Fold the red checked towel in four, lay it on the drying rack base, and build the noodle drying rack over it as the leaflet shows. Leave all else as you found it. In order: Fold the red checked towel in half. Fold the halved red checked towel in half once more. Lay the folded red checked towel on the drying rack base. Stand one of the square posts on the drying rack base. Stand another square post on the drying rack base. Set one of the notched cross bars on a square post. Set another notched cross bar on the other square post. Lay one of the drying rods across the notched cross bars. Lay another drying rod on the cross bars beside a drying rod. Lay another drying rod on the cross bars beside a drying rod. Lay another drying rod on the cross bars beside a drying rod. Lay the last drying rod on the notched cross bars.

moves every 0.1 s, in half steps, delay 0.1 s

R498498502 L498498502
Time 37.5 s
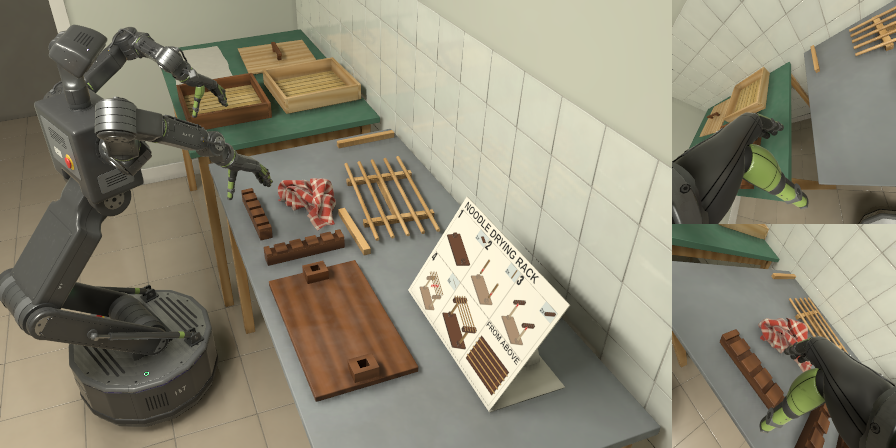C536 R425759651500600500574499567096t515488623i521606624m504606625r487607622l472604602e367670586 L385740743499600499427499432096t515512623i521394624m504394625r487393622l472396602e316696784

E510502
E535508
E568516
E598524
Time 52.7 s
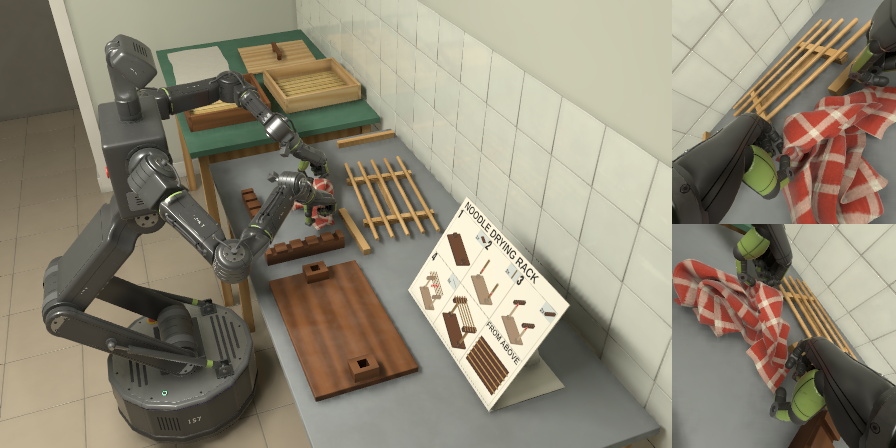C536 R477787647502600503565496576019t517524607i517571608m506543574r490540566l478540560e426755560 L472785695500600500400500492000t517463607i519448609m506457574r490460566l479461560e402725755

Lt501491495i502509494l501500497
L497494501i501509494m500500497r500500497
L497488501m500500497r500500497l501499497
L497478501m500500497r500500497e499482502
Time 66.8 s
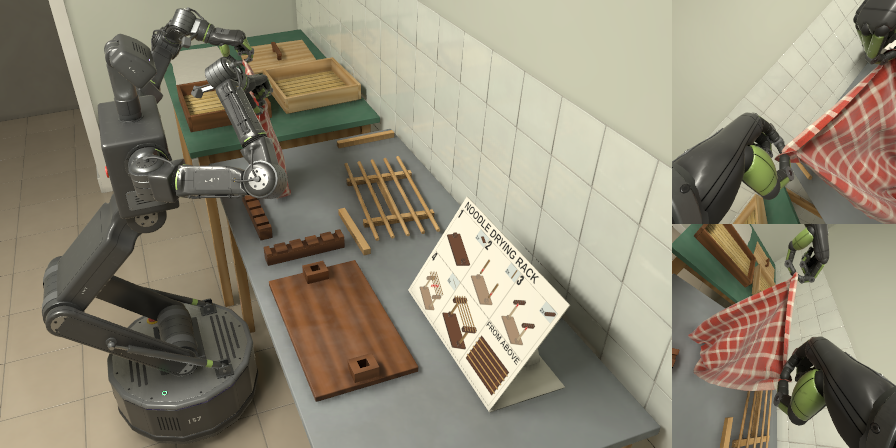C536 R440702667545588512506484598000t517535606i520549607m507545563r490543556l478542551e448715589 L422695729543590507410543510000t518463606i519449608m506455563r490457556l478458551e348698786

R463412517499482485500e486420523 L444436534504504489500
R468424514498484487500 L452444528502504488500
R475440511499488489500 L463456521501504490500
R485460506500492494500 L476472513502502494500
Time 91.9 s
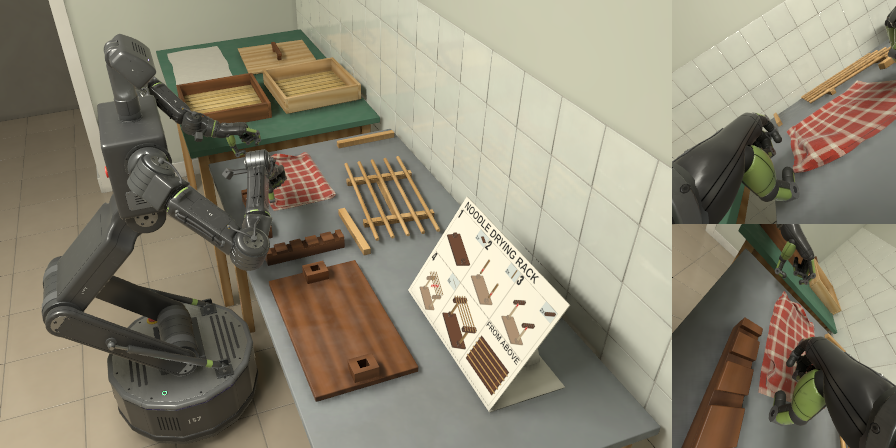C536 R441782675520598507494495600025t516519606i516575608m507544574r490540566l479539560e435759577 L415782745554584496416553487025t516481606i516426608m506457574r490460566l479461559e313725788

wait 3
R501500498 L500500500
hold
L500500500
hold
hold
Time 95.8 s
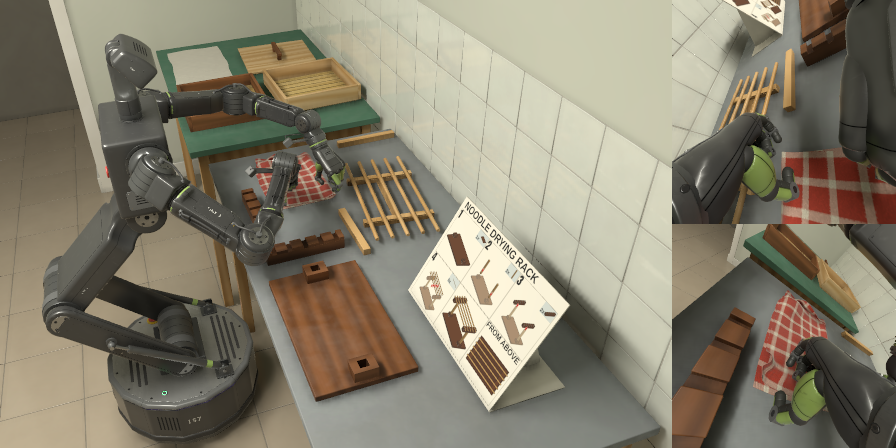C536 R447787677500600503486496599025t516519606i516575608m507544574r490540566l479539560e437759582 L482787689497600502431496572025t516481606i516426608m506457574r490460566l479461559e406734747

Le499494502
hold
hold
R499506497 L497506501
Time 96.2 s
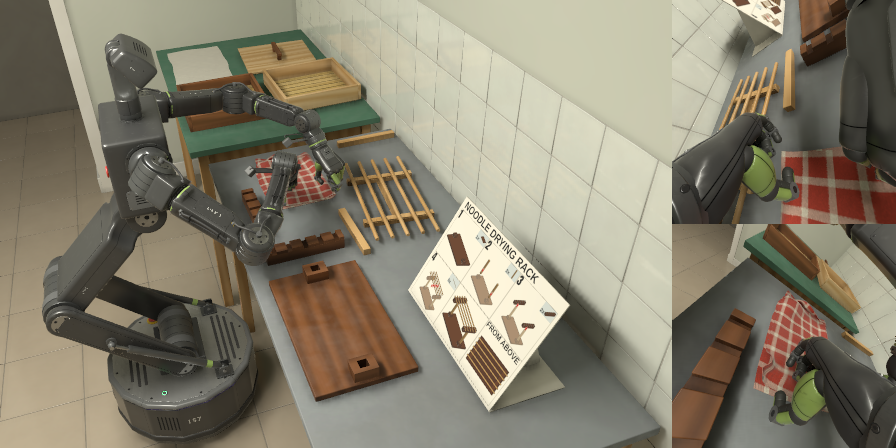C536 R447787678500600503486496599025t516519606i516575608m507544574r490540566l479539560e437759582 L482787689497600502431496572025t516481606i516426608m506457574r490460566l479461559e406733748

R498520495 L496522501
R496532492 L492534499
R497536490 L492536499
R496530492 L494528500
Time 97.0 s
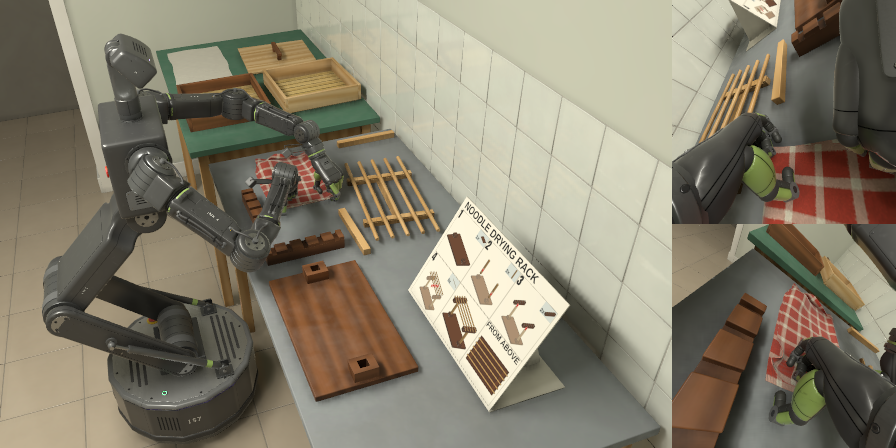C536 R447795676500600504486496599025t516519606i516574607m507544574r490540566l479539560e434762579 L480796689497600502431496572025t516481606i516426608m506457574r490460566l479461559e405738748

R498504499499500502500 L499504502
Rt500501500i500499500 Lt500499500i500501500
R497504503t500503500i500496500m500500499r500500498l500501499 L496504505t500496500i500504500m500500498r500500498l500499499
R496504505t501506499i501494498m500500497r500500497l501500497 L494504506t501494499i501506499m500500497r500500497l501500497
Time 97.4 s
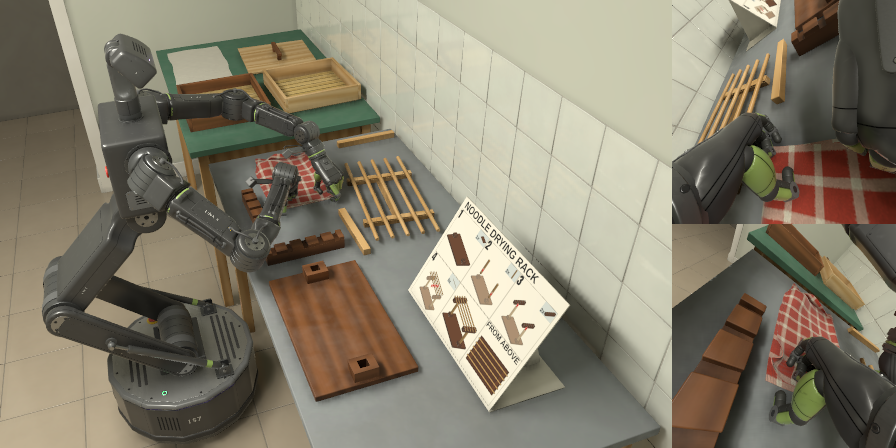C536 R447795676499600504486496599024t516520606i516574607m507544574r490540566l479539560e434762579 L481797689497600502431497572024t516481606i517427607m506457574r490460566l479461559e405738748

R496502507t501507499i501493498r500500497l501501497 L493504508t501493499i501507499m500500497r500500497l501500497
R496502507i501496500m500500497r500500497 L494502506i500504499m500500497r500500497l501500497
R497500508t501506500i501495500m500500497r500500497l501500498 L494502506t500494499i500505499m500500497r500500497
R497500508t501505500m500500497r500500497l500500498 L494502506t500495499i500504499m500500497r500500497l500500498
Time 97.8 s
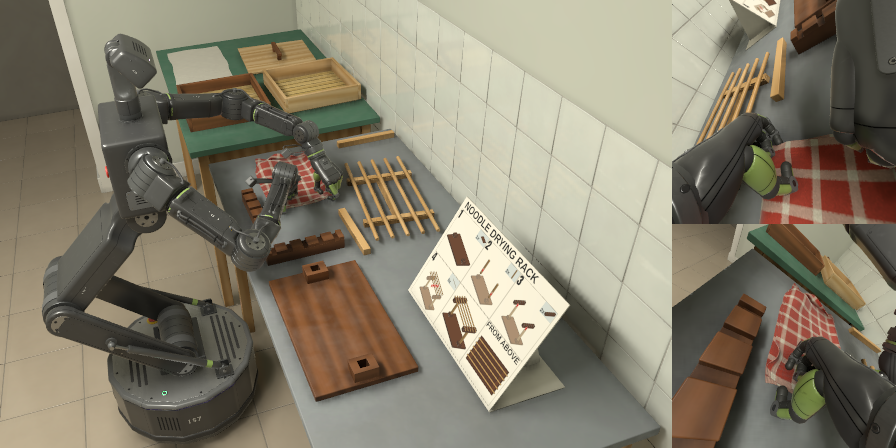C536 R446795677499600504486496599014t517526605i518567606m507544570r490540562l479540556e434762580 L480797690497600502431496572014t517474605i518434606m506457570r490460562l479461556e404738749

R496502507t501505499i500496499m500500497r500500497l500500498 L494502504t501495500i501505500m500500497r500500497l500500498
R496502507t501505499i500496499m500500497r500501497l500500498 L494502504t501495500i501504500m500500497l500499498
R496502505t500505499i500496500m500500497r500501497l500501498 L494502506t500495500i500504500m500500497r500499497l500499498
R496502505i500496501m500500497l500501498 L494504506t500495499i500504499m500500497
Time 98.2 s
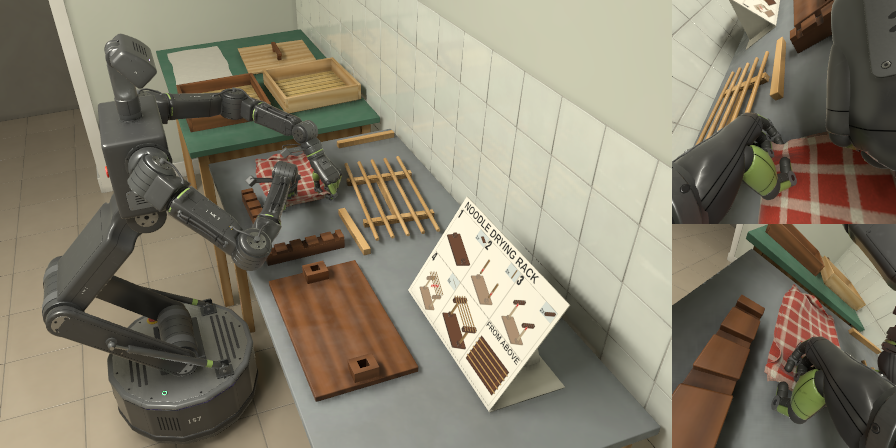C536 R446796678499600504486496599006t518532604i518562604m507544566r490541559l479540553e435762581 L479797691497600502431496572004t518467604i519439605m507456566r490460559l479460553e404739750

R496502505t500504499i500496501r500501498 L494504506t500496500i500504500m500499498l500499499
R496502505t501504499i500497501m500501498l500501499 L494504506t500496500i500504500m500499498r499499499l500499499
R496502505t501505499i500497501r499501499l500501499 L494504506t500497500i500504500m500499499
R496504505i500497501r499501499 Lt500497500i500504500r500499499l500499499
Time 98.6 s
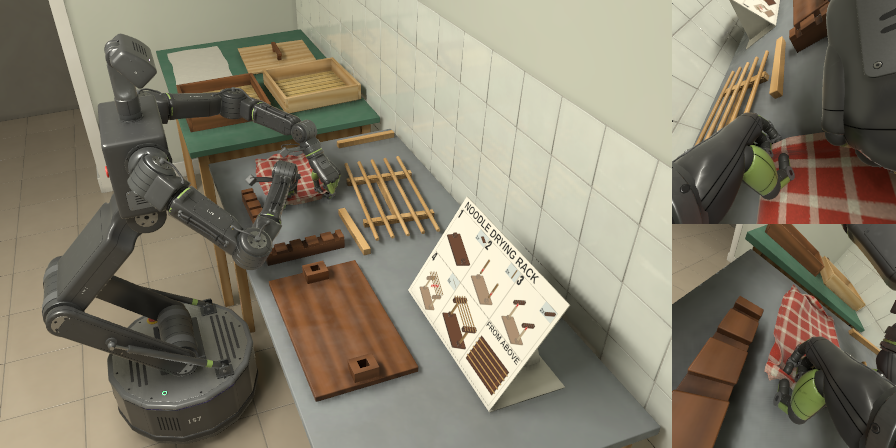C536 R446796679499600504486496599000t518536604i519557604m507545563r490542556l478541552e435763582 L478797692497600502431497572000t518462603i519444605m507455563r490458557l478459551e403739751

Rt500504500i500497501r500502499 Lt500497500r500498499
Ri500497501 Lt500496499i501504499
Rt501504499 L497506503
Rt501505499i501496500 Lt500496499i501504499
R496504499
hold
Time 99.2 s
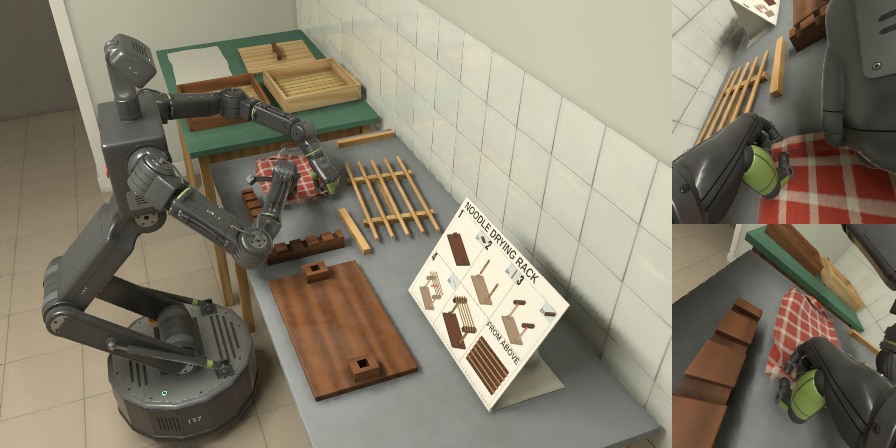C536 R446796680499600504486496599000t518538604i519556605m507545563r490543556l478542551e435763583 L478797692497600502431497572000t518461604i520445605m507455563r490457556l478458551e403739751

Rt501505498i500495499 Li500505499
hold
R497502501 L497502503t500495499
R497496501t501506498 L496496505
R499484504496500499500 L498482506501500498500
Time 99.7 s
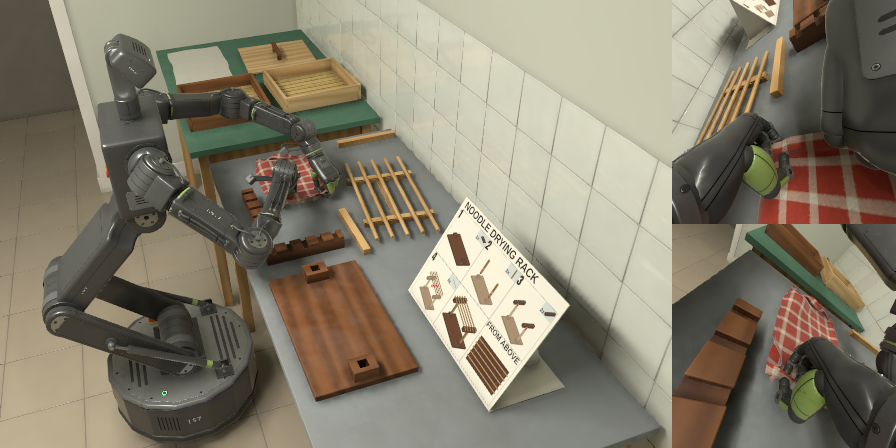C536 R446795680499600504486496599000t518538605i519555606m507545563r490543556l478542551e435763583 L478797692497600502431496572000t518461604i519446606m507455563r490457556l478458551e403739751

R500468506i501495498 L497464508499500497500t500494498i501506498
R501450511496498499500t501507497i501494498 L497442509497500497500
R501436511496500499500 L497428509
R500424513496500499500 L497418509499500497500t500493497i501507497
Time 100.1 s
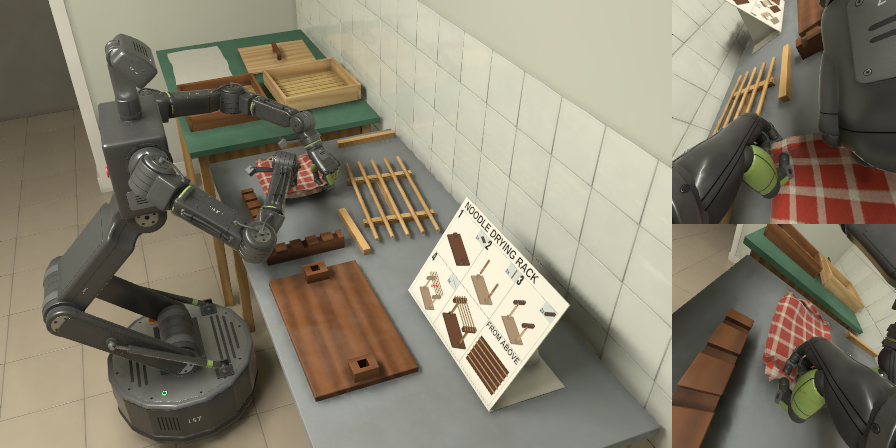C536 R446788681500600501486499599000t517538606i519555607m507545563r490543556l478542551e438760586 L478789694499600501431498572000t518461606i519446607m507455563r490457556l478458551e402736754

R500414513496500499500i501494497 L496410511e498456512
R497404514t501508496 L494402511e496446511
R495396513 L492394512
R494390513 L492390512
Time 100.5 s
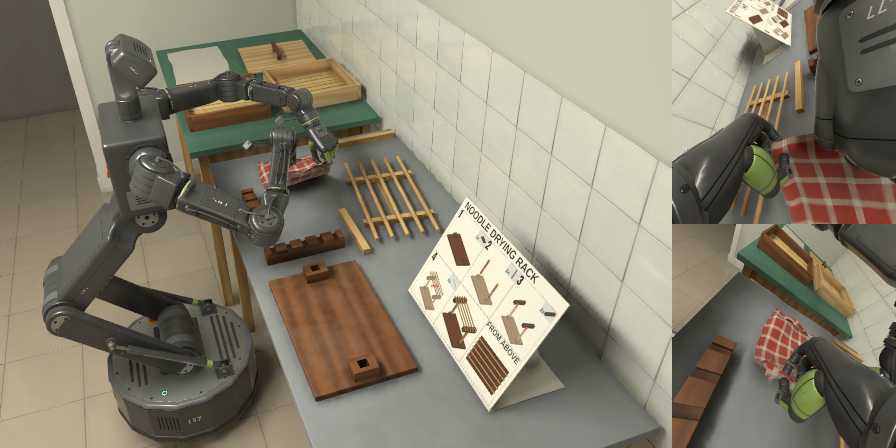C536 R446769684500600500486501599000t517538606i519555607m507545563r490543556l478542551e443752592 L478769696500600501430499572000t518461606i519446607m507455563r490457556l478458551e401726757

R494390511 L492390512t501492496
R495392509 L495390509
R497392501 L496392501e503444484
R501396490 L500396487e507444473
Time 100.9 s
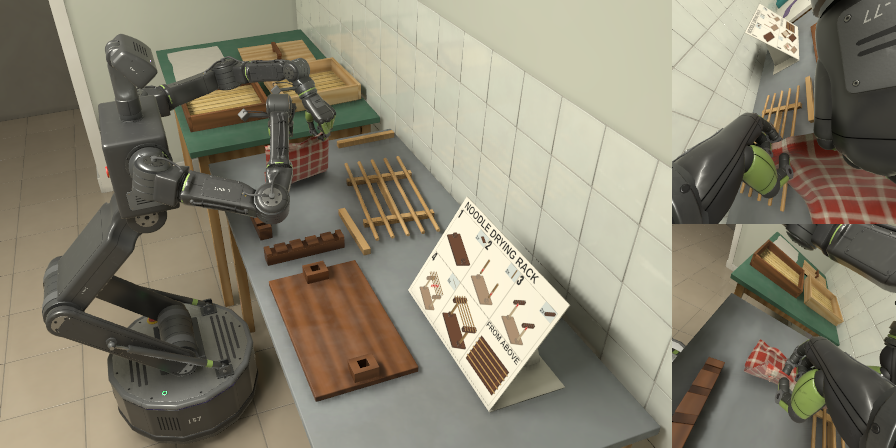C536 R446745686500600500486500599000t517538606i519555607m507545563r490543556l478542551e449739599 L477745699500600500431499572000t518461606i519446607m507455563r490457556l478458551e401715757

R506398477 L504398476e514442458
R510400465 L508402465e517444444
R512402458 L511402455e516446434
R515412450 L512412447e518448424
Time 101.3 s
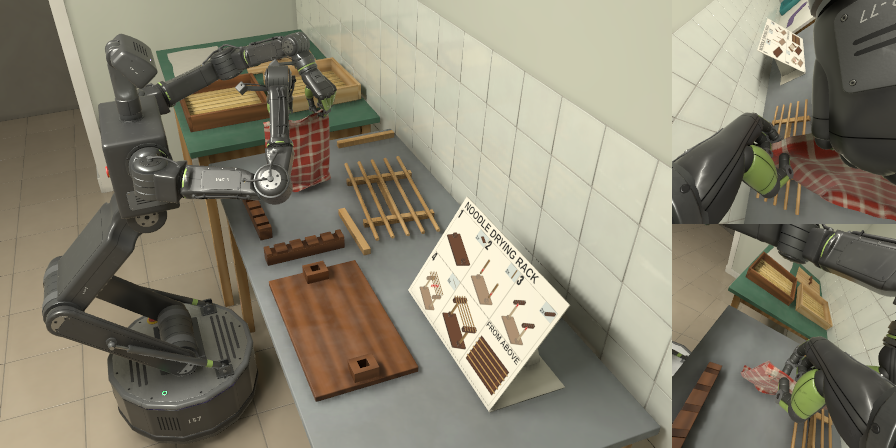C536 R447724681500600500486500599000t517538606i519555607m507545563r490543556l478542551e450726602 L479724693500600500430499572000t518461606i519446607m507455563r490457556l478458551e403703749

R518428443 L513428443
R518454443e493470464 L515454444
R516480448e491480452 L516482446
R510504465e492496457 L510506463
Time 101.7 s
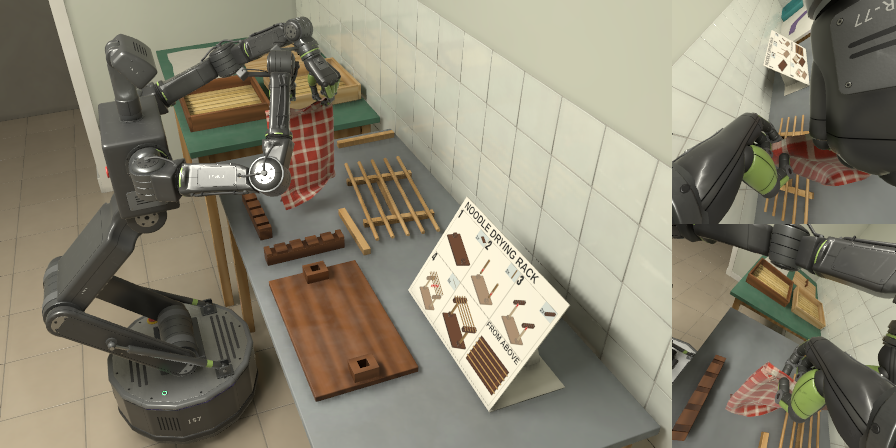C536 R451711668500600500486500599000t517538606i519555607m507545563r490543556l478542551e450716596 L483711681499600501431499572000t518461606i519446607m507455563r490457556l478458551e407693732

R502524488 L502524488e504508501
R492540516 L494538519e497518539
R484542545 L484540545
R476542564 L478542564
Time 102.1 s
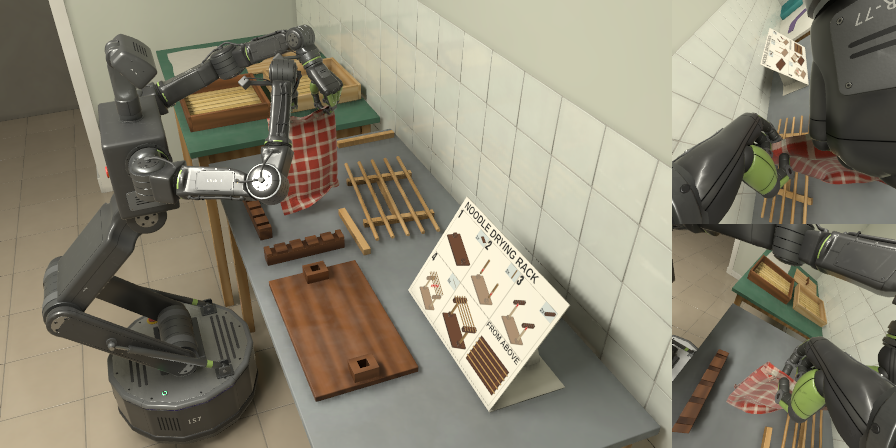C536 R452715666500600500486500599000t517538606i519555607m507545563r490543556l478542551e449718590 L484716679500600501430499572000t518461606i519446607m507455563r490457556l478458551e407694731

R473538571 L475538574
R472538575500500500500 L472536575
R471540577 L471538577e469528572
R471544579 L473544579e466530569
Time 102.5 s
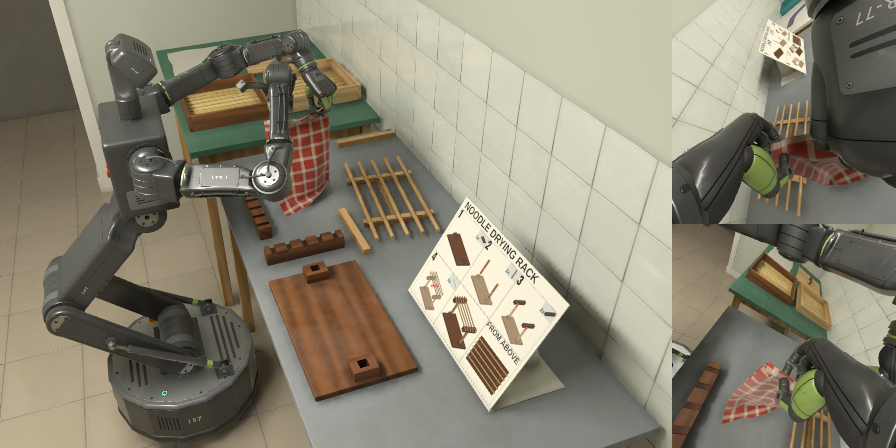C536 R447726683500600499486501599000t517538606i519555607m507545563r490543556l478542551e450722599 L478726695500600501430500572000t518461606i519446607m507455563r490457556l478458551e403701748

R471548579 L473548579e463534565
R472552577 L473552578500500500500
R473556573 L475556574
R476560570 L476560570
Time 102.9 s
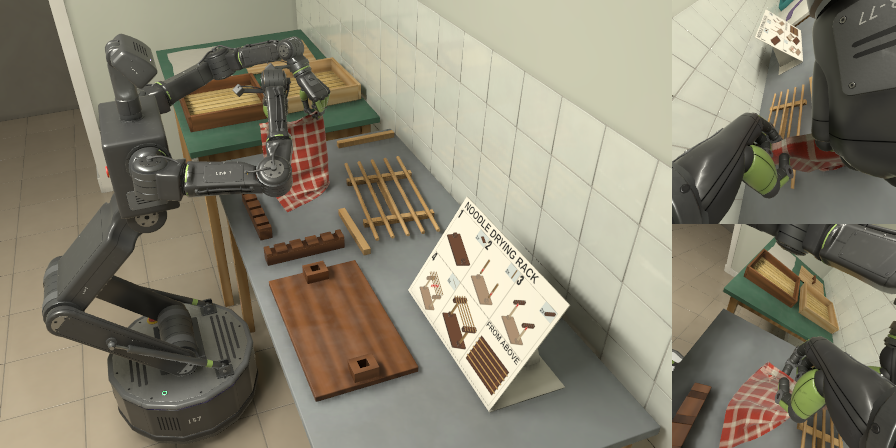C536 R442735698500600499486501599000t517538606i519555607m507545563r490543556l478542551e451726611 L473736711500600500430500572000t518461606i519446607m507455563r490457556l478458551e395708763

R475566566 L477564568
R477568562 L478568564
R477572560 L479572561e463538534
R479568554 L481568555e465532528
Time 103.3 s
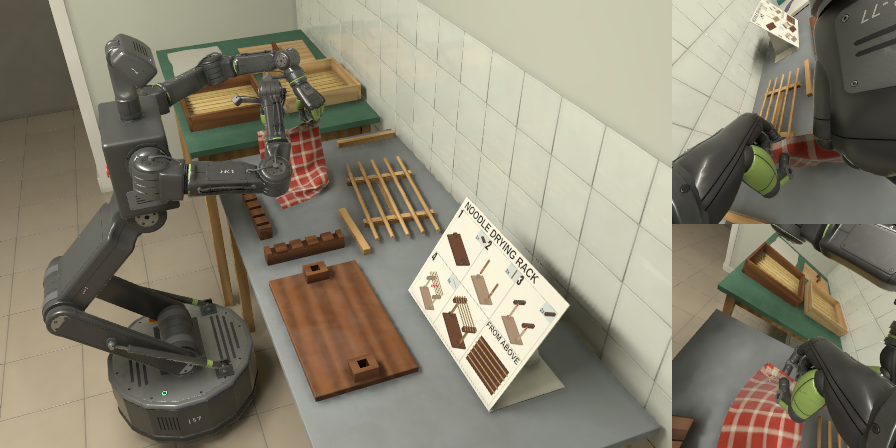C536 R436752715500600499486501599000t517538606i519555607m507545563r490543556l478542551e449733622 L468752727500600500430500572000t518461606i519446607m507455563r490457556l478458551e386718773

R482560547 L484558547
R486544535 L488544536
R490528524 L490530522
R494516511 L494516511
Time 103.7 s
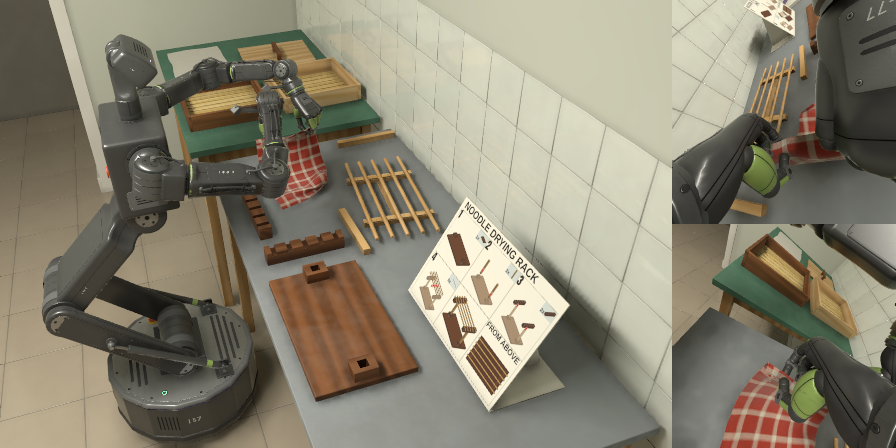C536 R433764725500600499486501599000t517538606i519555607m507545563r490543556l478542551e446739630 L464764737500600500430500572000t518461606i519446607m507455563r490457556l478458551e380724778

L497504503
hold
hold
hold
hold
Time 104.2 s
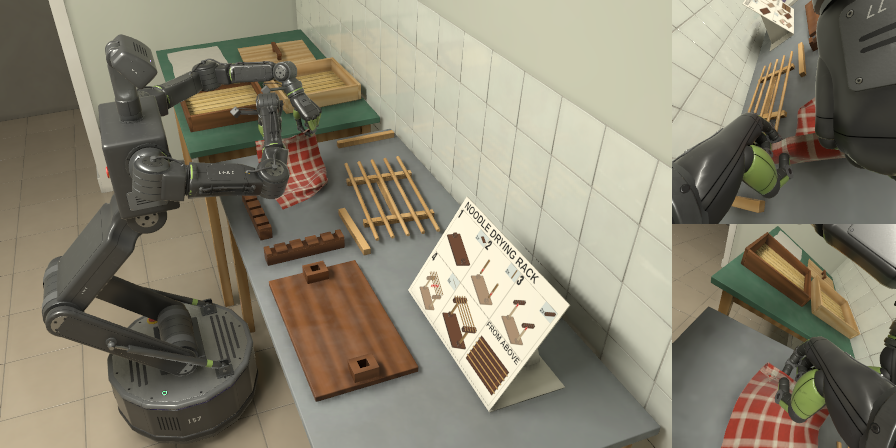C536 R433765726500600499486501599000t517538606i519555607m507545563r490543556l478542551e445740632 L464766739500600500430499572000t518461606i519446607m507455563r490457556l478458551e378725779

hold
R499498496 L500496494
hold
R499498496
hold
L499498497
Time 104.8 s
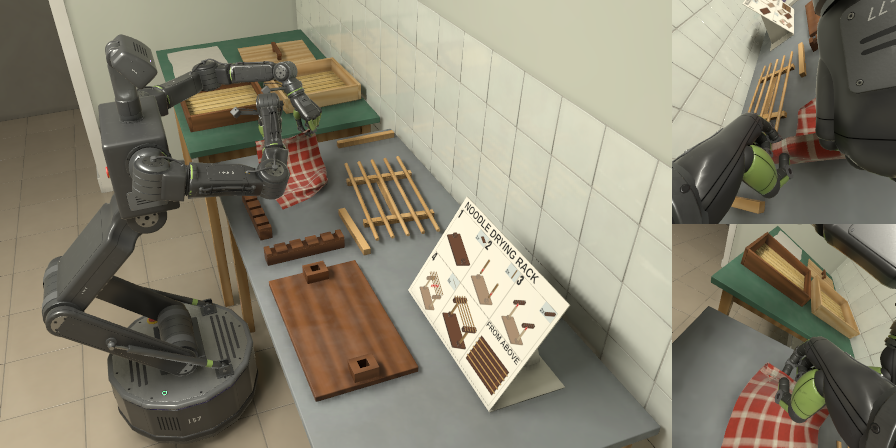C536 R433766726500600499486501599000t517538606i519555607m507545563r490543556l478542551e445740631 L464766738500600500430499572000t518461606i519446607m507455563r490457556l478458551e379725778

R499496496 L499496496
R501488490 L501490490
R505478480e507484486 L505480480
R510464465 L508462465
R514448452 L513448450
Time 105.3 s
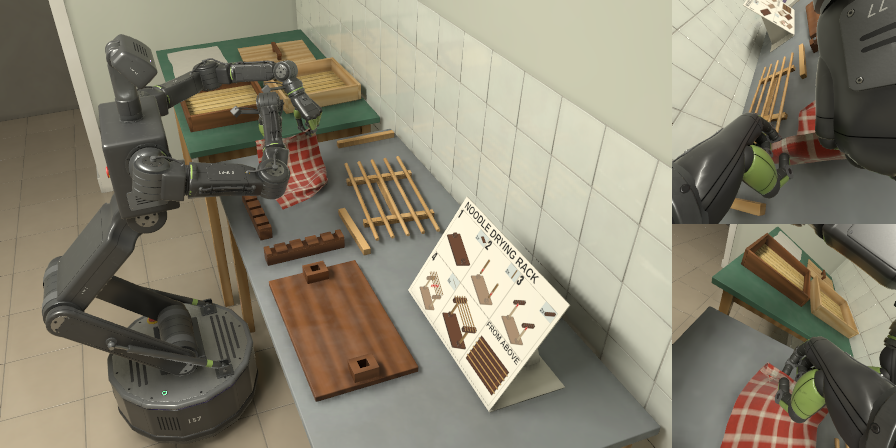C536 R433764725500600499486501599000t517538606i519555607m507545563r490543556l478542551e446739630 L465765737500600500430500572000t518461606i519446607m507455563r490457556l478458551e380724778

R519436439 L518436436
R521426431 L520424429
R523422427500500500500 L521420427
R523420427 L521420427e542450453
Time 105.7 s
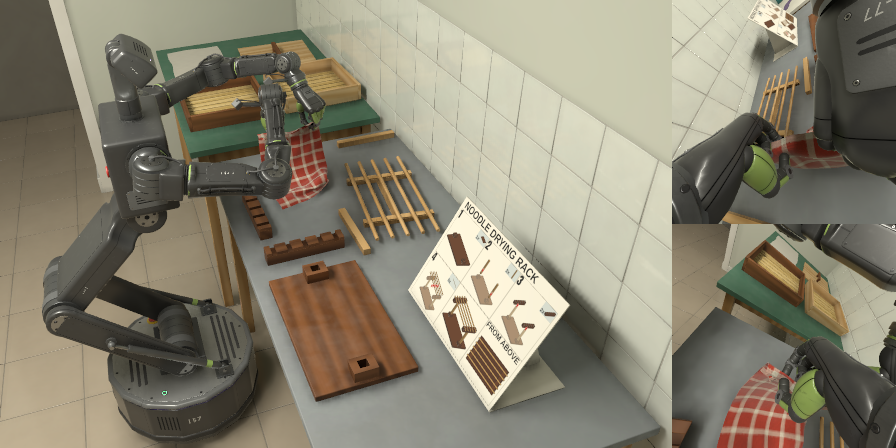C536 R437751712500600500486500599000t517538606i519555607m507545563r490543556l478542551e449733620 L469751724500600500430499572000t518461606i519446607m507455563r490457556l478458551e387718772

R522420429 L520422429
R521420431 L518420428499500497500
R521418433 L518418430
R520418435 L519416432
